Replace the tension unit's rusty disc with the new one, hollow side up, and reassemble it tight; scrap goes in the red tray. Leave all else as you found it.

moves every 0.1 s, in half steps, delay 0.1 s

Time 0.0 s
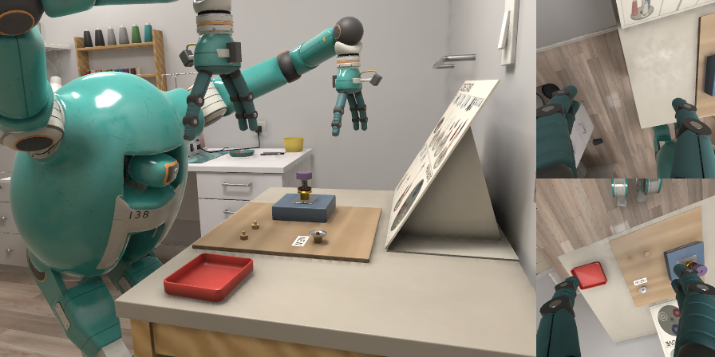C512 R481515433499600500558500582126t500425646i512574647m488574647e423468389 L552526529500600500443500418126t500575645i512426647m488426647e518484595

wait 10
E490500
E465500
E432500
E403500
E389500
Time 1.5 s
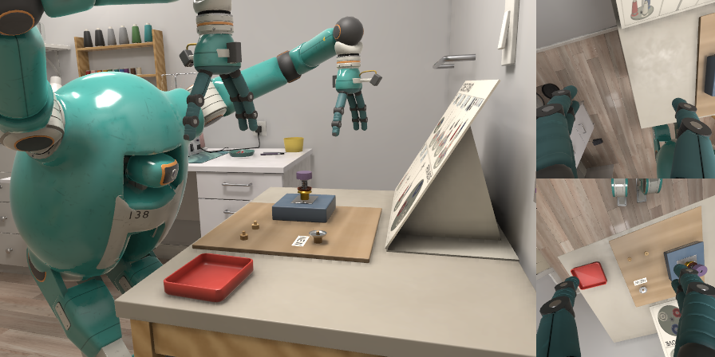C512 R481515433499600500558500582126t500425646i512574647m488574647e423468389 L552526529500600500443500418126t500575645i512426647m488426647e518484595

E394500
E419500
E452500
hold
hold
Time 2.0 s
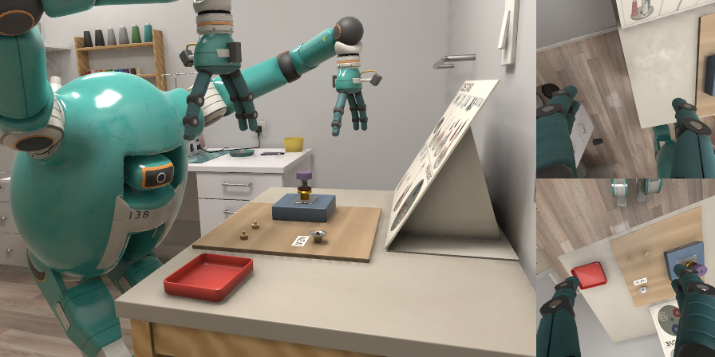C512 R481515433499600500558500582126t500425646i512574647m488574647e423468389 L552526529500600500443500418126t500575645i512426647m488426647e518484595

hold
hold
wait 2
R505500506500516500500t500506500i500494500m500494500
R513500512501538499500t500512500i500488500m500488500
R527502524501572499500
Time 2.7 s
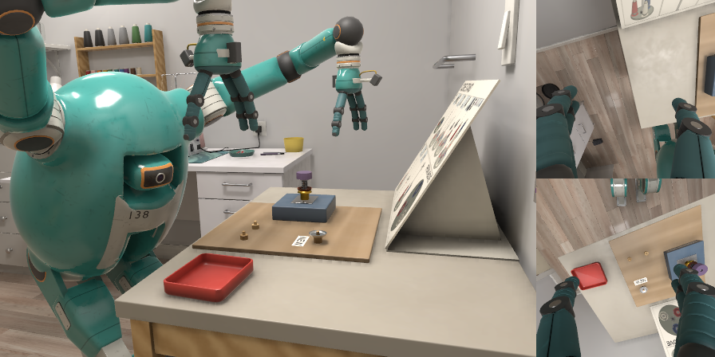C512 R482515434499600500561500579126t500426646i512573647m488573647e423468389 L552526529500600500443500418126t500575645i512426647m488426647e518484595

R539504535500600500500t500510499i500490499m500490499e532474536
R554508546501614501500t500507500i500489500m500489500e545470551
R563514556501616501500t500506500i500489500m500489500e554474561
R571520563500616500500t500505500i500488500m500488500e561480569
R573524564500616500500t500506500i500489499m500489499e561484575
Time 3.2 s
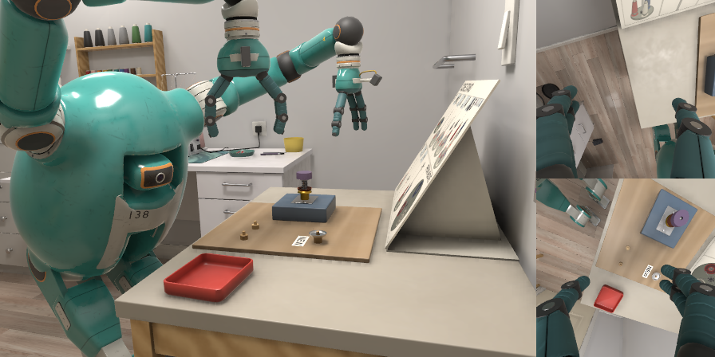C512 R495517446499600500600501492094t500442646i512553647m488553647e437461404 L552526529500600500443500418126t500575645i512426647m488426647e518484595

R571530563500616500500t500507500i500489494m500489494
R570536561500618500500t500508500i500488489m500488489e562514568
R564542558500618500500t500509499i500487485m500487485
R559546552501616499500t500509496i500490489m500490489e550526557
R546546540500616497500t500509493i500496494m500496494e538526543
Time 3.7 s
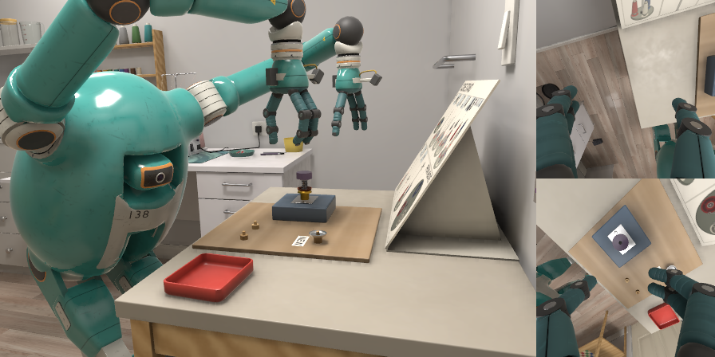C512 R514527462499600500540500408063t500453645i512533634m488533634e453465423 L552526529500600500443500418126t500575645i512426647m488426647e518484595

R529544527500612500500t500509489i500498498m500498498e525516534
R515534514500586500500t500512488
R507522505500554500500t500510497i500496499m500496499
R501512501500526500500t500498503i500499500m500499500
Rt500498500
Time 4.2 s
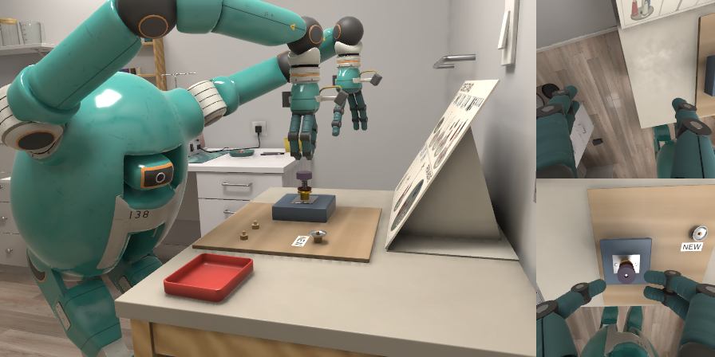C512 R520536467499600500465500406043t500469634i512529630m488529630e457467429 L552526529500600500443500418126t500575645i512426647m488426647e518484595

Rt500500494i500502500m500502500
Rt500504495i500499499m500499499
Rt500508497i500494498m500494498
Rt500500499i500499500m500499500
Rt500505497i500498500m500498500
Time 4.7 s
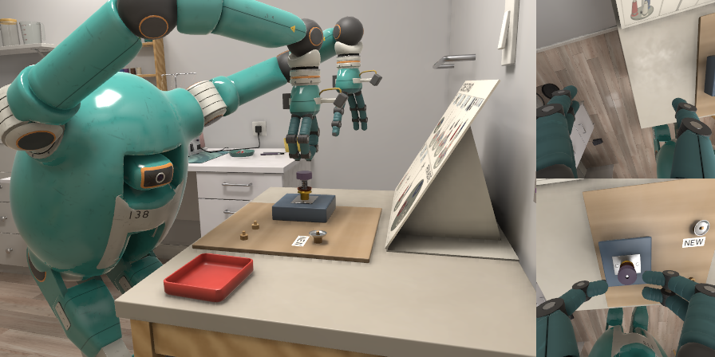C512 R520536467500600500464500407039t500471631i512527629m488527629e457467428 L552526529500600500443500418126t500575645i512426647m488426647e518484595

Rt500498499i500504501m500504501
Rt500500499i500501501m500501501
R497504500500504500500t500501500i500498500m500498500
R494512500500508500500t500502500i500498500m500498500
R492522499500512500500t500504499
R493532501500518500500t500500501
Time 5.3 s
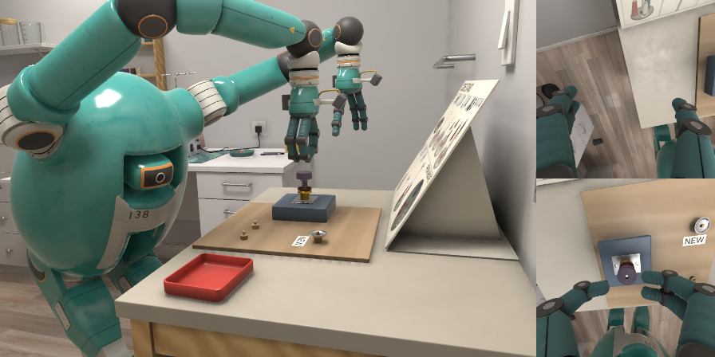C512 R519537467500600500461500408037t500472629i512526630m488526630e457467428 L552526529500600500443500418126t500575645i512426647m488426647e518484595

R496536501500522500500t500500501
R499534501500520500500
R500526500500516500500
R500518500500510500500
hold
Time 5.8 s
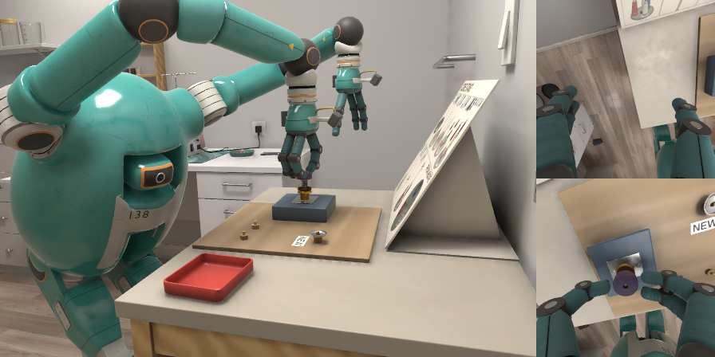C512 R518545467500600500447500415037t500473630i512526630m488526630e457469427 L552526529500600500443500418126t500575645i512426647m488426647e518484595

hold
hold
R500500500500498500500t500505499i500495500m500495500
R500500500500494500500
R500500500500486500500
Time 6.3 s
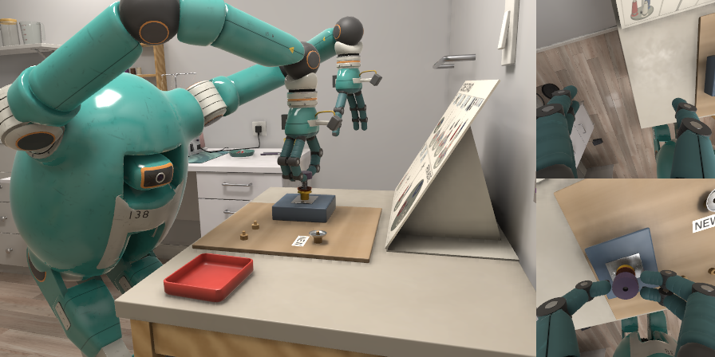C512 R518546467500600500447500415031t500476629i512523630m488523630e458469427 L552526529500600500443500418126t500575645i512426647m488426647e518484595

R500500500500474500500t500503500i500495500m500495500e499500499
R500500500500452500500t500499500i500495500m500495500
R500500500500428500500t500497500
R500500500501406499500t500499500i500500501m500500501e504520483
R500500500501388499500t500503499i500498499m500499499
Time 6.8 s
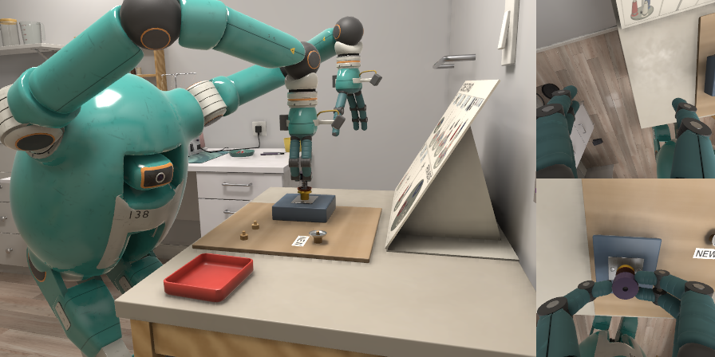C512 R518546467500600500487500401026t500475629i512519631m488518630e458471426 L552526529500600500443500418126t500575645i512426647m488426647e518484595

R500500500499380499500t500508497i500496498m500496498e504520486
R500500500499380499500t500510496i500493497m500494497
R500498500499380499500t500508496i500493497
R500498500501380499500t500508497i500492497m500493498e505522488
R500498500500378500500t500508497i500492497m500492497
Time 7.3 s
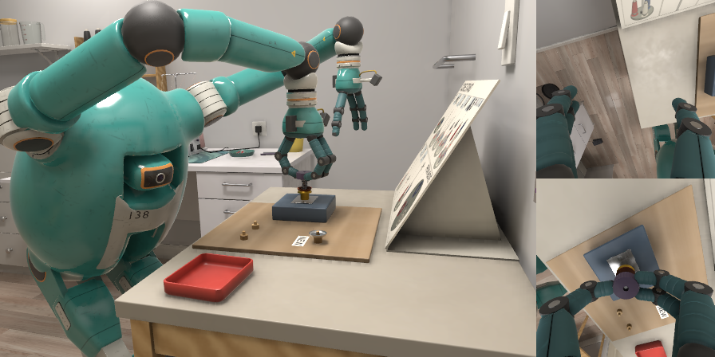C512 R518546467500600500588500453022t500479629i512518630m488517630e460479421 L552526529500600500443500418126t500575645i512426647m488426647e518484595

R500498500500378500500e505518493
R500500500500380500500
R500498500500380497500
R500500500499380499500e502516493
R500500500499378499500
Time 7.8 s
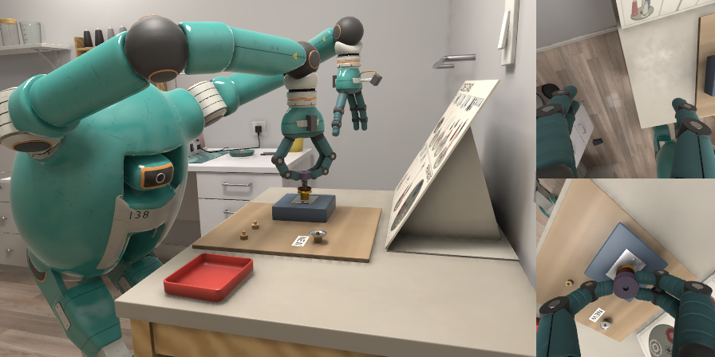C512 R518546467500600500581500559022t500479629i512518631m488517630e461484419 L552526529500600500443500418126t500575645i512426647m488426647e518484595

R499498499500378500500
R499498499500380500500e503518495
R499500499499380499500
R499500499499378499500e504512499
R500498497500378500500
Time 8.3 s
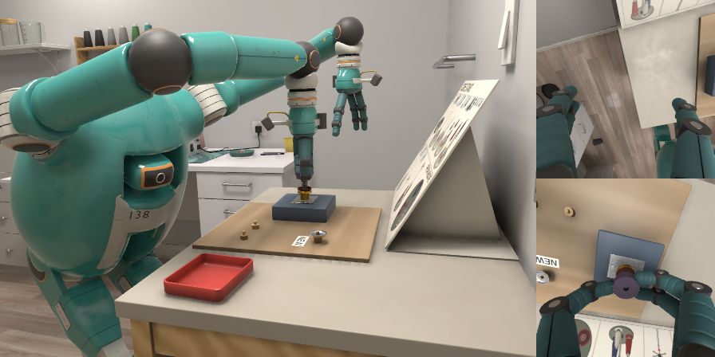C512 R518546467500600500482500598022t500479629i512518631m488517630e462489418 L552526529500600500443500418126t500575645i512426647m488426647e518483595

R500498497499380499500e500508497
R500500497500380497500
R500498497499380499500
R500500497499380499500e500508497
R500500497499384499500
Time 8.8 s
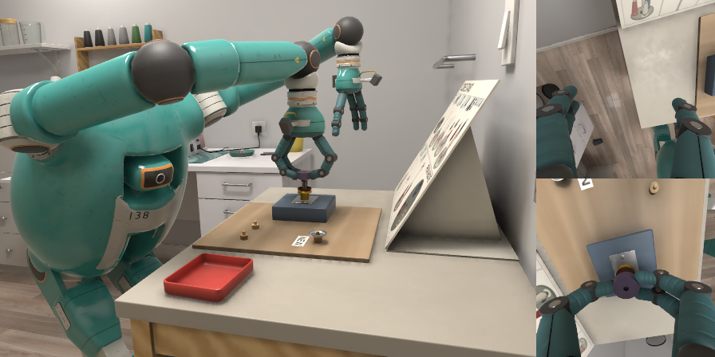C512 R518546467500600500404500528022t500479629i512518631m488517630e463492417 L552526529500600500443500418126t500575645i512426647m488426647e518484595

R500498497500404500500
R502500496500432500500
R502500496500464500500
hold
hold
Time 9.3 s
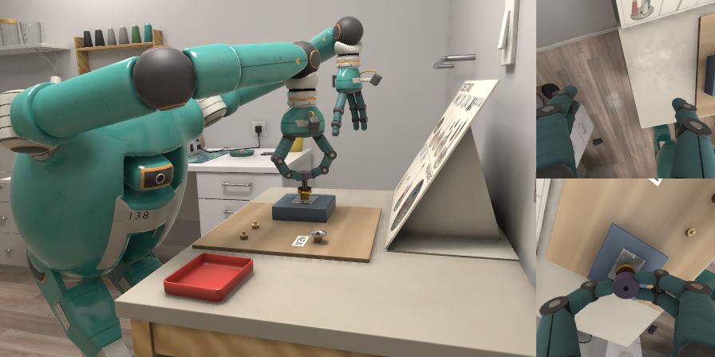C512 R518546467500600500403500474022t500479629i512518631m488517630e463494417 L552526529500600500443500418126t500575645i512426647m488426647e518484595

R500500500500500500500
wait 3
R500500497500502500500t500507496i500493497m500494497
R502500496500508500500t500503499i500497499m500497499
R502500496500526500500t500499500i500501500m500501500
R502500496500548500500t500498500i500502500m500502500
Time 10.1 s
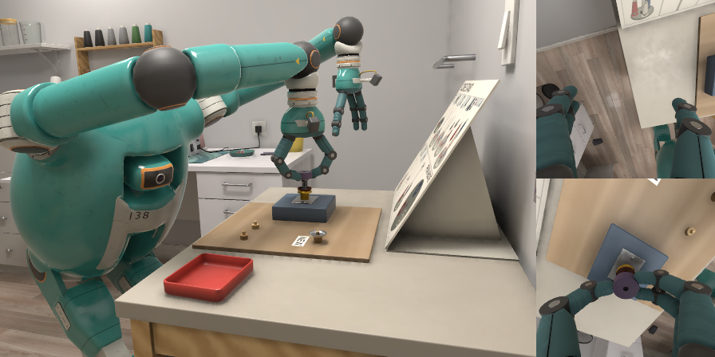C512 R518546467500600500402500478022t500479629i512518631m488518631e463494417 L552526529500600500443500418126t500575645i512426647m488426647e518484595

R502500496500580500500t500497500i500503500m500503500
R500500497500606500500t500496500i500504500m500504500e499486501
R500500500500618500500i500505500m500505500
R500500500501620501500t500498500m500505499
R500502500501620501500m500502500e496484501
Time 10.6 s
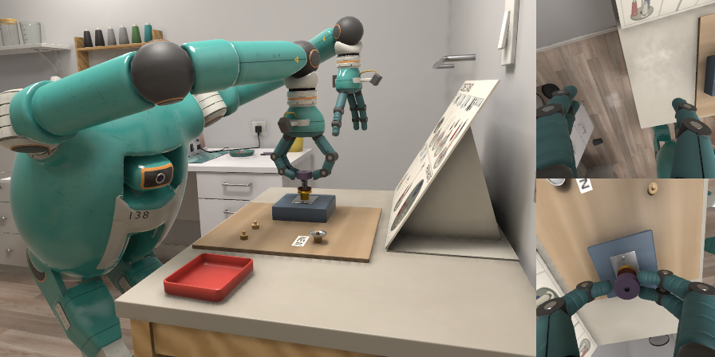C512 R518546467500600500420500560032t500474630i512523631m488523631e463492417 L552526529500600500443500418126t500575645i512426647m488426647e518484595

R500500500501620501500
R499498501501620501500t500501500
R499498501501620501500
R500500500500620500500e497484503
R500500500499622501500
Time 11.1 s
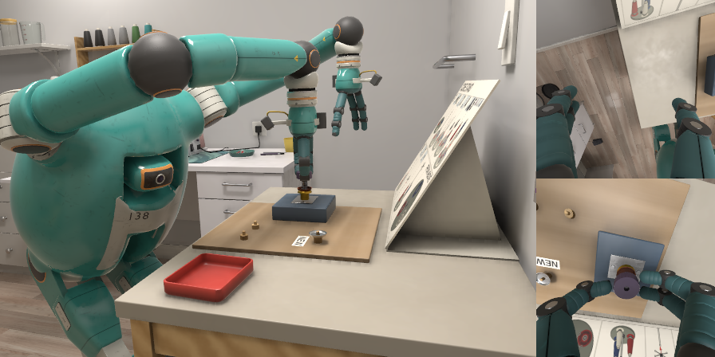C512 R518546467500600500529500596033t500475629i512525631m488525631e462488418 L552526529500600500443500418126t500575645i512426647m488426647e518484595

R500500500501620501500e497480505
R500502500501620501500
R500500500501620501500e497482505
R499500501500620500500
R499500501500620500500e495478507
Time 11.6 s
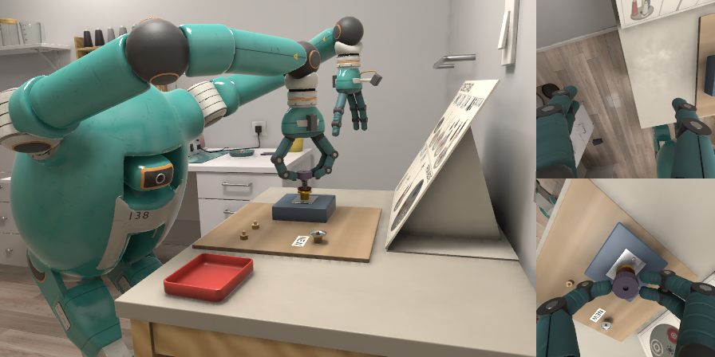C512 R518546467500600500596500528033t500475629i512525631m488525631e461484419 L552526529500600500443500418126t500575645i512426647m488426647e518484595

R500500500501620501500
R500498500501620501500e495478510
R500500500501622501500
R500500500500622500500e495474512
R501500501500620500500
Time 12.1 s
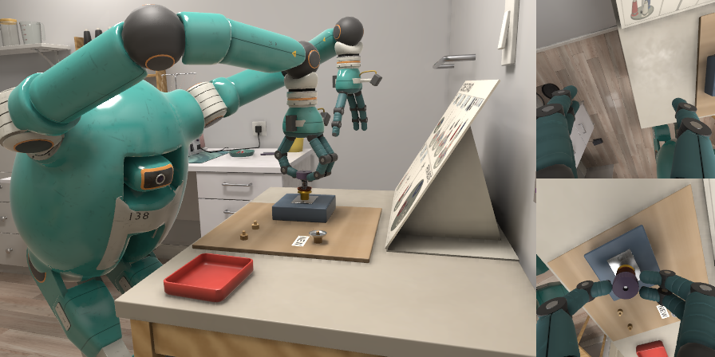C512 R518546467500600500567500426033t500475629i512525631m488525631e460479421 L552526529500600500443500418126t500575645i512426647m488426647e518484595

R500500503501620501500
R500502500500620503500e495478515
R501500499500620503500
R500500500500612500500
R499500501500570500500e495482512
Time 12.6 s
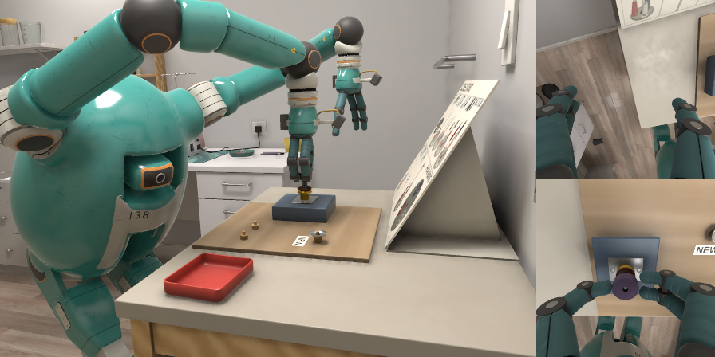C512 R519546467500600500463500407033t500475629i512525631m488525631e459473425 L552526529500600500443500418126t500575645i512426647m488426647e518484595

R500500500500526500500
hold
R500500500
Rt500504500i500495500m500495500
R500500500500496500500
R500500500500492500500t500504500i500495500m500495500
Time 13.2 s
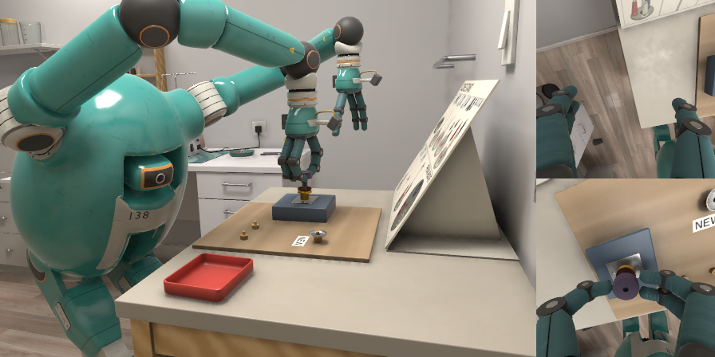C512 R518546467500600500445500416030t500476629i512523631m488523631e458471426 L552526529500600500443500418126t500575645i512426647m488426647e518484595

R500500500500474500500t500498500i500495500m500495500
R500500500500452500500i500495500m500495500
R500500500500422500500t500499500i500499500m500499500
R500500500499396499500t500502499i500498499m500498499e505520488
R500500500500382497500t500506498i500497498m500497498
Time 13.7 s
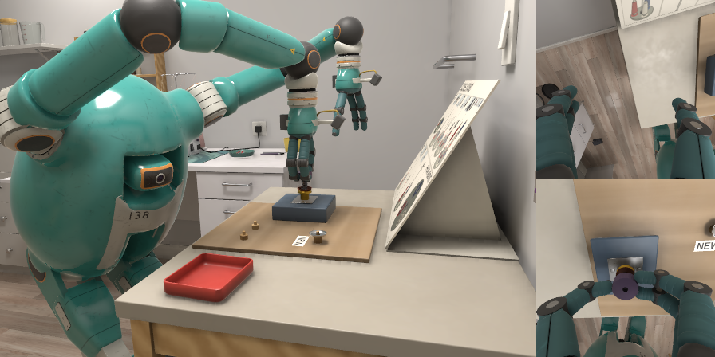C512 R518546467500600500488500401026t500476630i512519631m488518631e459474424 L552526529500600500443500418126t500575645i512426647m488426647e518484595

R499500501500380500500t500507497i500495497m500495497e504518489
R500498500500380500500
R500498500499380499500t500507497i500493497m500494497
R500498500500380497500t500506498m500494498e505522488
R500498500500380500500
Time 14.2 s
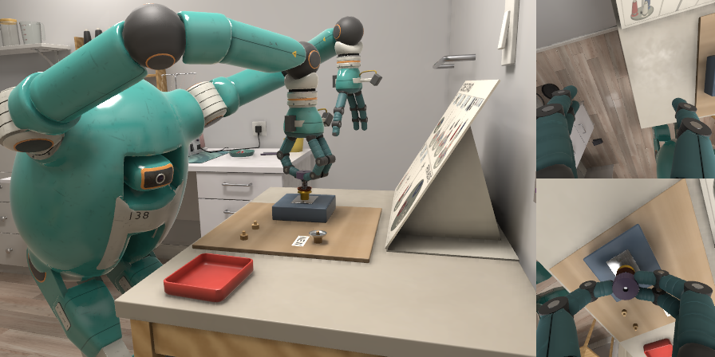C512 R518546467500600500577500436023t500478629i512518631m488518630e460480421 L552526529500600500443500418126t500575645i512426647m488426647e518484595

R500498500500380500500e503516495
R500498500500380500500
R499498499499380499500
R499498499500380497500e503518492
R499498499501380499500
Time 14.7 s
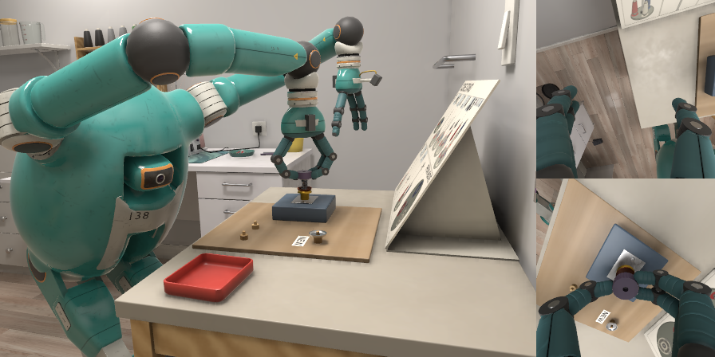C512 R518546467500600500586500550022t500478629i512518631m488517631e461486418 L552526529500600500443500418126t500575645i512426647m488426647e518484595

R500498500499380499500e503514497
R500498500499380499500
R500498500499380499500e501508499
R501498499500380500500
R501498499500380500500
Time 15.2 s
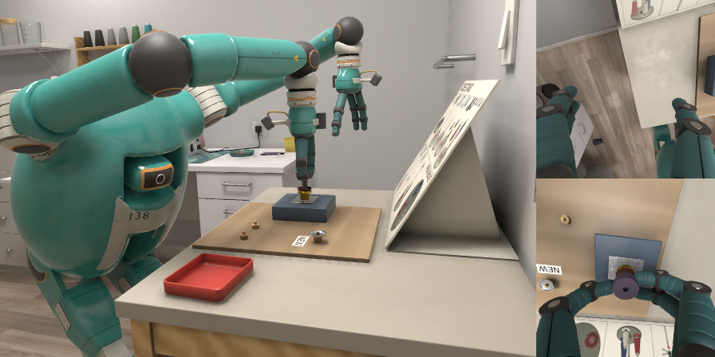C512 R518546467500600500493500600022t500478629i512518631m488518631e462490418 L552526529500600500443500418126t500575645i512426647m488426647e518484595

R500498500500380500500e501510499
R500498500500380497500
R500498500500380497500
R500498500500380500500e501512499
R500498500499380499500
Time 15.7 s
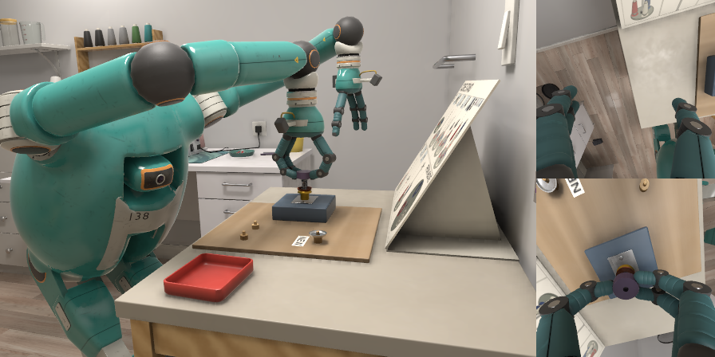C512 R518546467500600500408500539022t500478629i512518631m488518631e463493417 L552526529500600500443500418126t500575645i512426647m488426647e518484595

R501498501499388499500e500504500
R500498500500428500500
hold
R500498500500496500500
Rt500504498i500496498m500496498
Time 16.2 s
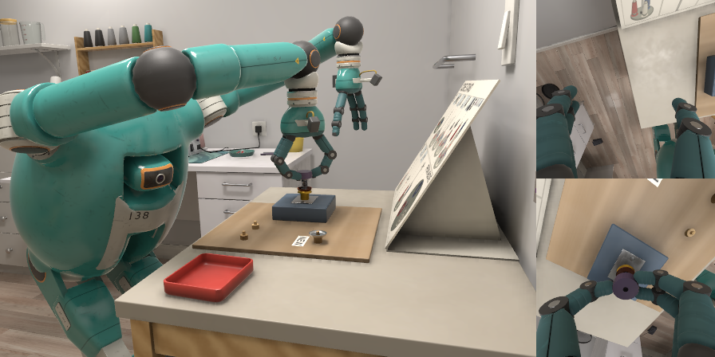C512 R518546467500600500403500475022t500478629i512518631m488518631e463494417 L552526529500600500443500418126t500575645i512426647m488426647e518484595

Rt500503499i500497499
Rt500501500i500499500m500499500
R501498501500506500500t500499500i500501500m500501500
R503500500500524500500t500498500i500502500m500502500
R501500499500548500500t500497499i500503499m500503499
R500500500501580501500t500496499i500504499m500504499
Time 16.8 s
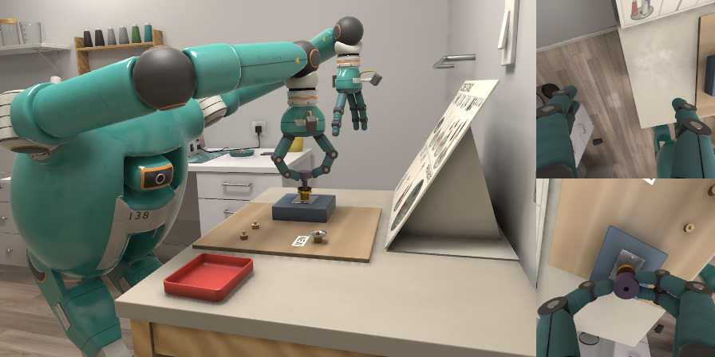C512 R519546467500600500400500493027t500476630i512520631m488520632e463494417 L552526529500600500443500418126t500575645i512426647m488426647e518484595

R500500500501606501500t500498500i500505499m500505499e497490500
R501502499501616501500
R501500499499620501500i500502500m500502500e498486504
R500500500500620503500
R500500500501620501500e497482503
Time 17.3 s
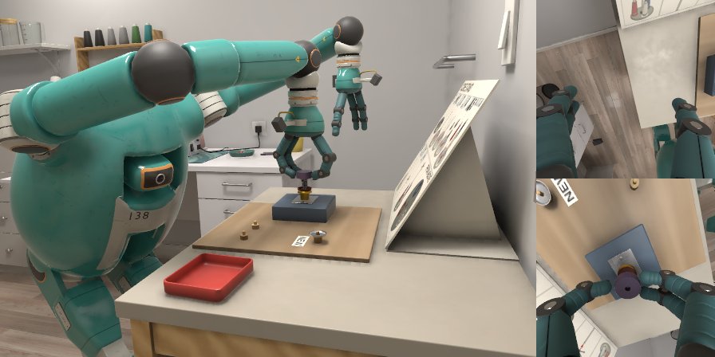C512 R519546467500600500435500576034t500474630i512525630m488525631e463492418 L552526529500600500443500418126t500575645i512426647m488426647e518484595

R499502499501620501500
R499500499500620500500
R499500499500620500500e497482503
R499500499501620501500
R497498500501622501500
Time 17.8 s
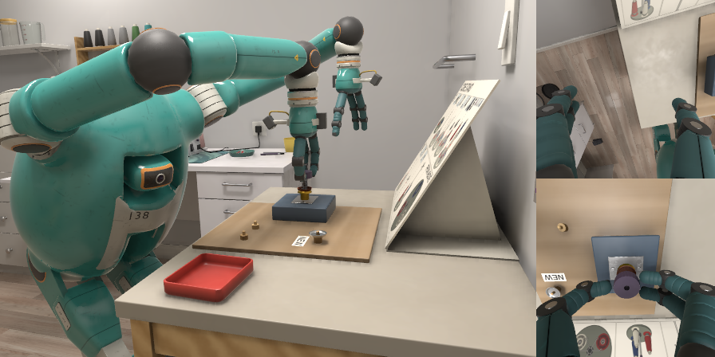C512 R519546467500600500539500592034t500474630i512525631m488525631e462488418 L552526529500600500443500418126t500575645i512426647m488426647e518484595

R500500500501622501500e496482504
R500500500500620500500
R500500500499620501500
R499500501501620501500e497484505
R499500501501620501500
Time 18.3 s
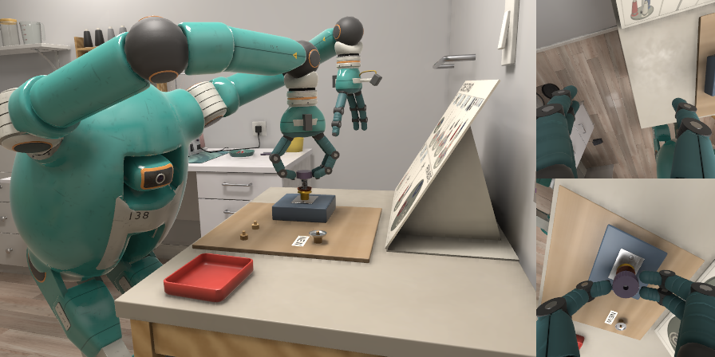C512 R518546467500600500600500494034t500474630i512525631m488525631e461483419 L552526529500600500443500418126t500575645i512426647m488426647e518484595

R499500501501620501500e494476508
R500500503500620500500
R501500501500620500500
R500500500501620501500e495476512
R500500500501620501500
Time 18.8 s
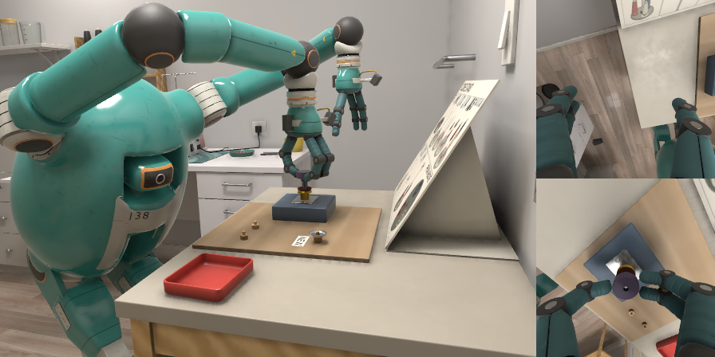C512 R518546467500600500549500413034t500474630i512525631m488525631e460478421 L552526529500600500443500418126t500575645i512426647m488426647e518484595

R501500501500620500500
R501502501500620503500e495476518
R500500500500612503500
R500500500500572500500
hold
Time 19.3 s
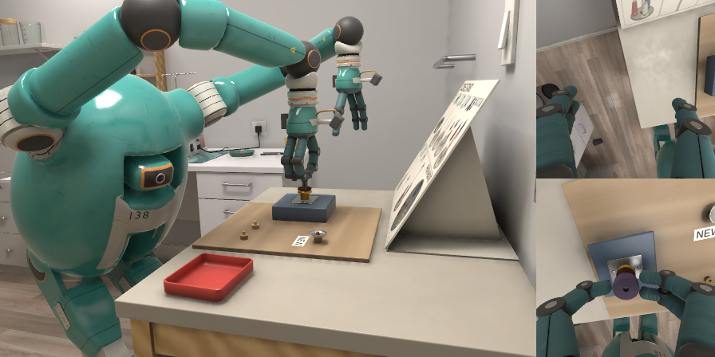C512 R518546467500600500446500416034t500474630i512525631m488525631e458471426 L552526529500600500443500418126t500575645i512426647m488426647e518484595

R500500500500504500500
hold
Rt500505500i500496500m500496500
R500500500500496500500t500506500i500495500m500495500
R500500500500492500500i500495500m500495500
R500500500500474500500t500501500i500495500m500495500
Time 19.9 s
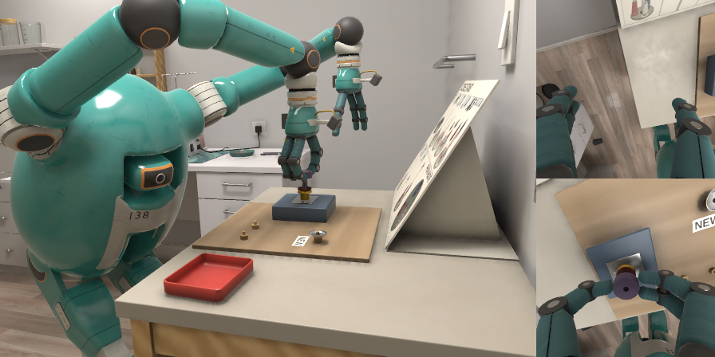C512 R518546467500600500446500416026t500478630i512521631m488521631e458471426 L552526529500600500443500418126t500575645i512426647m488426647e518484595

R499500499500452500500t500498500i500495500m500495500
R499500499500422500500t500498499i500499500m500499500e504516489
R500500500499396499500t500502498i500499499m500499499
R500500500500382497500t500506497i500498498m500498498e507522486
R500500500501380499500i500495497m500496497
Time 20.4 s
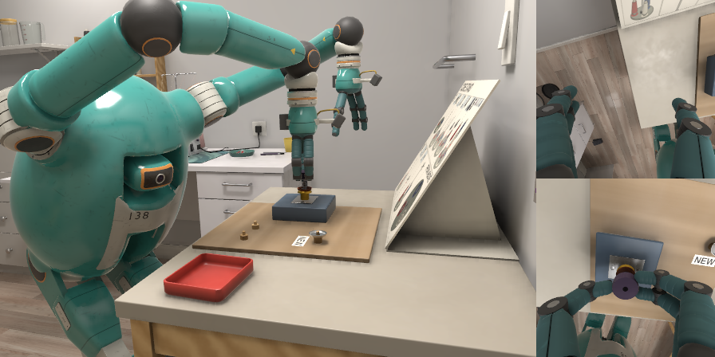C512 R518546467500600500510500400024t500477629i512519631m488518631e459476422 L552526529500600500443500418126t500575645i512426647m488426647e518484595

R500498500500380500500e505520490
R500498500499380499500t500506498i500494498m500494498
R500498500499380499500
R500498500500380500500e503520492
R500498500500380500500
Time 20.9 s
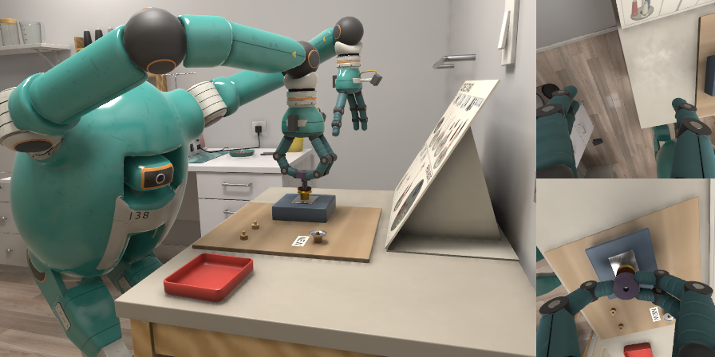C512 R518546467500600500593500464022t500479629i512518630m488517630e461482420 L552526529500600500443500418126t500575645i512426647m488426647e518484595

R500498500500380497500e503518492
R500498500500380497500
R500498500500380500500e504512499
R500498500500380500500
R500498500499380499500
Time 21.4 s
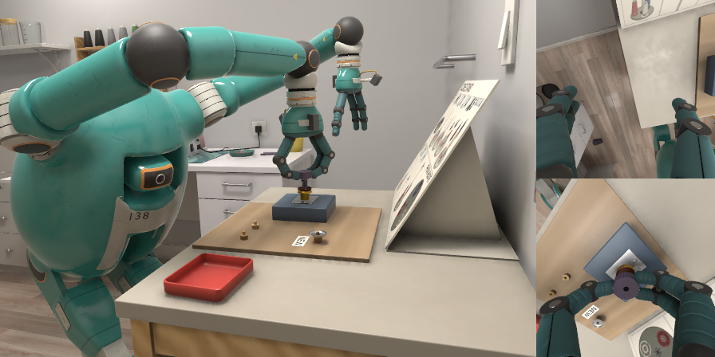C512 R518546467500600500574500568022t500479629i512518630m488517630e462487418 L552526529500600500443500418126t500575645i512426647m488426647e518484595

R500498500499380499500e502516496
R500498500499378499500
R500498500500378500500e500510497
R500498500500380500500
R500498500499380499500
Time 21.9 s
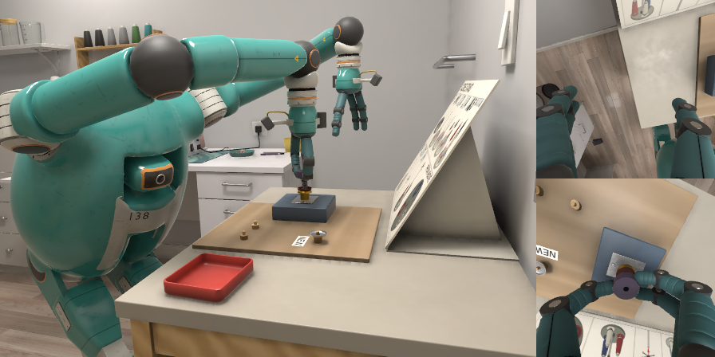C512 R518546467500600500471500596022t500479629i512518631m488518631e463491418 L552526529500600500443500418126t500575645i512426647m488426647e518484595

R500498500500380497500e502512496
R500498500501380499500
R500500500499380499500e500504500
R500500500499380499500
R500498500499388499500
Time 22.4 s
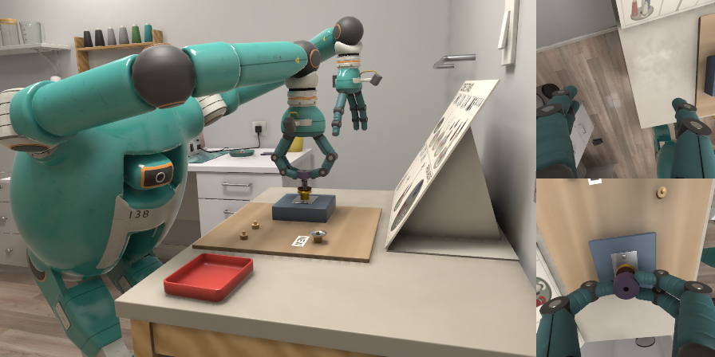C512 R518546467500600500401500517021t500479629i512518630m488517630e463494417 L552526529500600500443500418126t500575645i512426647m488426647e518485595

R500498500500430500500
R499498499500474500500
hold
R500498500500500500500
Rt500505498i500496499m500496499
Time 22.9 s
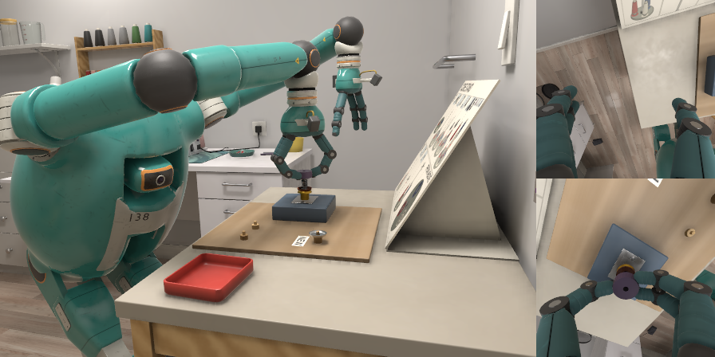C512 R518546467500600500403500475022t500479629i512518630m488517630e463495417 L552526529500600500443500418126t500575645i512426647m488426647e518485595

Rt500502499i500499499m500499499
R500498500500506500500t500499500i500501500m500501500
R500500500500524500500t500498500i500502500m500502500
R500500500500548500500t500496500i500503500m500503500e499488501
R501500499500580500500t500495501i500504500m500504500
R501500499501604501500t500496500
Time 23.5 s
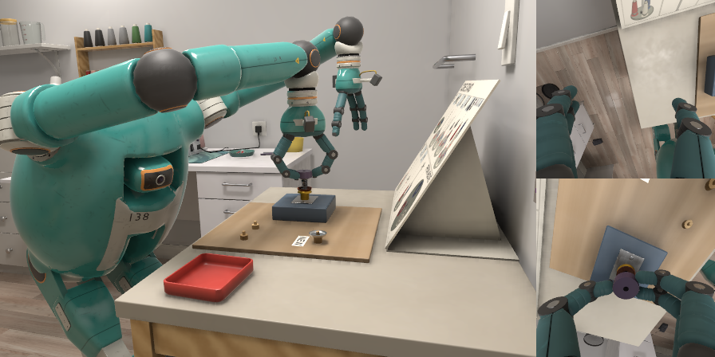C512 R518545467500600500400500500027t500476630i512521631m488520631e463493417 L552525529500600500443500418126t500575645i512426647m488426647e518484595

R500504500501616501500t500499500e496492498
R500500500501620501500i500502499m500502499
R500498500500620500500i500501500
R501498499501622501500i500501500e496482501
R500500497501622501500m500501500
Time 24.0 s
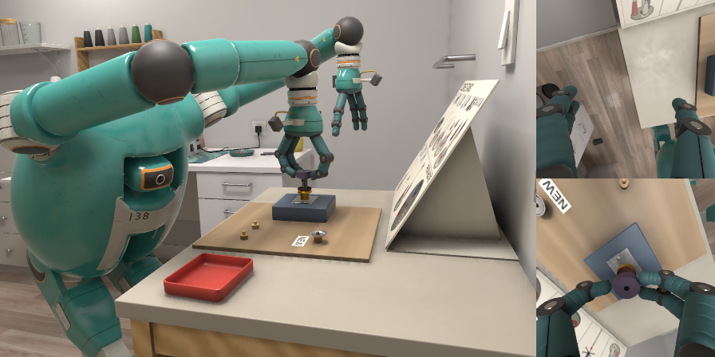C512 R519546467500600500453500588033t500474630i512524631m488524630e462491418 L552526529500600500443500418126t500575645i512426647m488426647e518484595

R499500499501620501500
R499502501501620501500e496486501
R500500500499620501500
R499500499500620503500
R500500500501620501500e496486501
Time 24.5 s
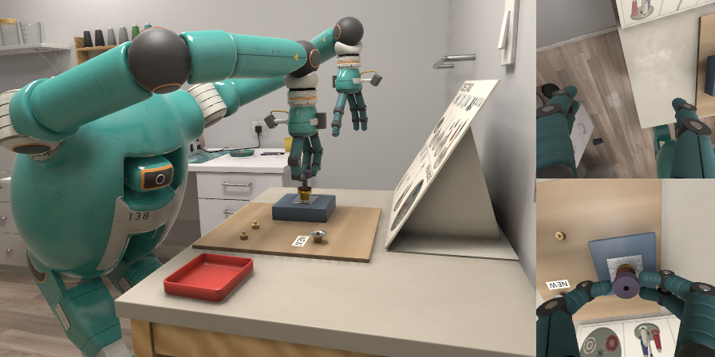C512 R518546467500600500549500587033t500474630i512524631m488524630e462487418 L552526529500600500443500418126t500575645i512426647m488426647e518484595

R499500499500620500500
R497500500500620500500e496480504
R499500501501620501500
R500500500501620501500e497478508
R501500501500620500500
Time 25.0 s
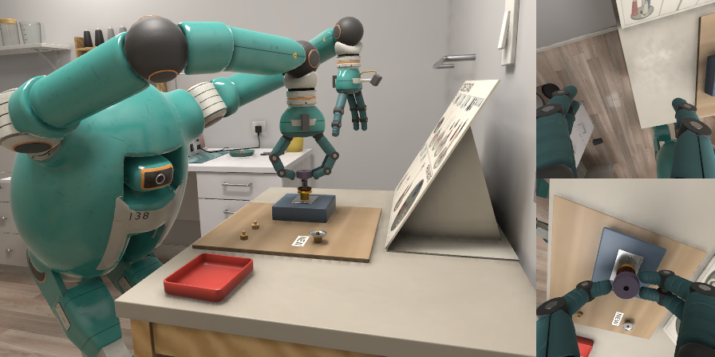C512 R518546467500600500599500484033t500474630i512524631m488524630e460482419 L552526529500600500443500418126t500575645i512426647m488426647e518484595

R500500503500620500500
R500500503501620501500e495476512
R500500500501620501500
R500500500500622500500
R500500500500622503500e495478515
